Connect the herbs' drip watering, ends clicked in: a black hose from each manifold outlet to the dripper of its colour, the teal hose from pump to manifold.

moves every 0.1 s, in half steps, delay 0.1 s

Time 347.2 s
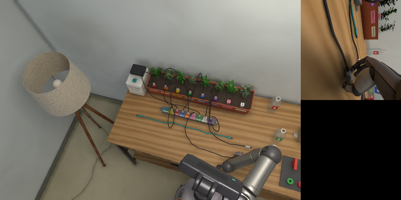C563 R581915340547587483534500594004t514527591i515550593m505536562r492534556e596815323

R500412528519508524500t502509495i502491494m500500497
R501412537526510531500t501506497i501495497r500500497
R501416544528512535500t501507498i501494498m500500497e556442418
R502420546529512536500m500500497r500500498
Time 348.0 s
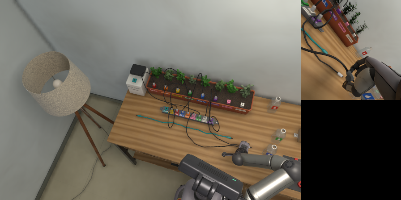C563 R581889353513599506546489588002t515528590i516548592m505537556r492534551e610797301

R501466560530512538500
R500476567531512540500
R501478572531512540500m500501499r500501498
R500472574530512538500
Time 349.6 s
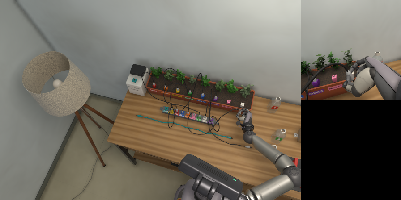C563 R580867404449551569578493562002t515528590i517548592m505538552r492536547e615816298

R496532586527510533500t503515492i502486490
R492542577520508525500
R488548563t502514493
R490540541
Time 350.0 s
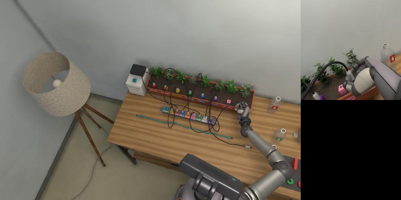C563 R580872418446532578582500557001t515529590i515548592m505538552r492536547e609829306

R492524521i503486491
Rt501509496i502490494
Rt501505498i501493496
hold
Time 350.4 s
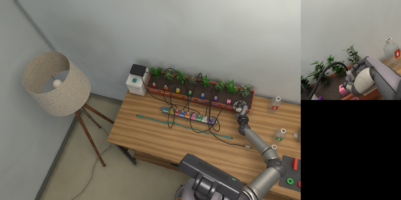C563 R579876422446530578582500557002t515528590i515548592m505538552r492536547e605834310

Rt501506498
Ri501494496
hold
R496498500
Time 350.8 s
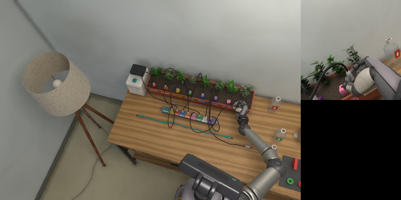C563 R579876422446530579582500557003t515527590i515548591m505538552r492536547e605834311

R487502513503500501500
R474508527504500502500
R465512539505500504500
R461516544506500506500
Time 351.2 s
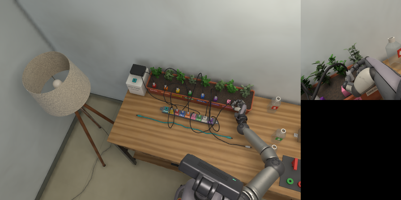C563 R577877425445528579582500557003t515527590i515548591m505538552r492536547e603835312

R463518540
R470522532505502504500
R480522521
R489520509
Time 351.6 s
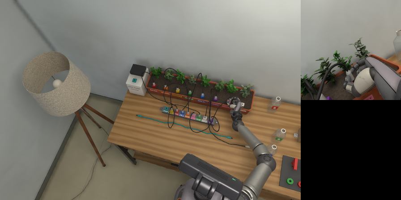C563 R571880431445525580582501557003t515527590i515548591m505538552r492536547e596840318

R495514503
R497510499
R497508499
R497508499t500507497i501493496
